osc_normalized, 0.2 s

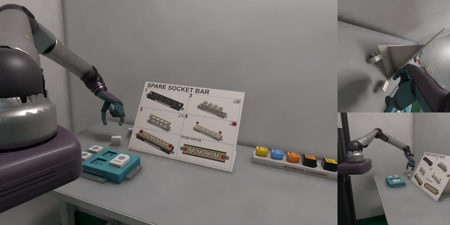R 499 277 95, -31 -29 -91, 68 -74 0, 31, tips 15 15 124, 14 79 125, 6 43 74, -10 40 66, -22 39 59. Base. Camera -74 -464 412, 76 59 -28, 62 -78 5

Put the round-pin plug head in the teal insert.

[0.001, -0.005, -0.007, -0.012, 0.011, 0.000, 0.33, 0.005, -0.010, 0.000, 0.003, 0.009, 0.000, 0.000, 0.000, 0.000, 0.000, 0.000, 0.000, 0.000, 0.000, 0.000, 0.002, 0.001, 0.000]
